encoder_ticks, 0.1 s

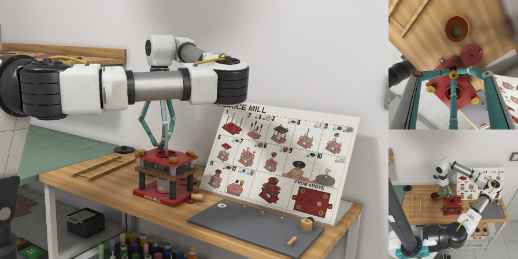R joints 96 49 -81 105 -85 103 -53, 471 -178 142, -3 -4 -100, 34 -94 2, 19, tips 0 -14 198, 14 8 199, -14 10 199. Torso joints 327. Base. Camera -531 -906 471, 83 50 -22, 52 -85 2
3137,2608,1121,3244,1076,3216,1442,19,0,-14,198,14,8,199,-14,10,199,327,0,0,2048

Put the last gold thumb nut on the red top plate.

3143,2607,1113,3240,1079,3214,1900,4,-1,-3,195,-7,-1,191,7,-3,190,327,0,0,2048
